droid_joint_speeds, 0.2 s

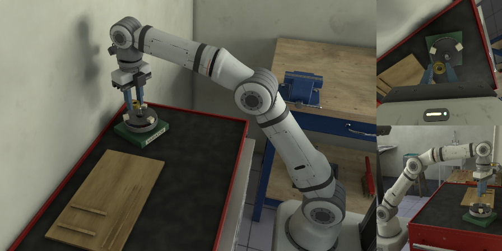R joints 5 32 49 0 99 -159, 659 -54 131, 0 1 -100, -45 -90 0, 31. Torso joints 327. Base. Camera 272 709 708, 21 -75 -62, -96 -28 0

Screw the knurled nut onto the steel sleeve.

[0.14, 0.01, 0.06, -0.03, -0.08, -0.50, 0.78, 0.000, 0.000, 0.000, 0.00]
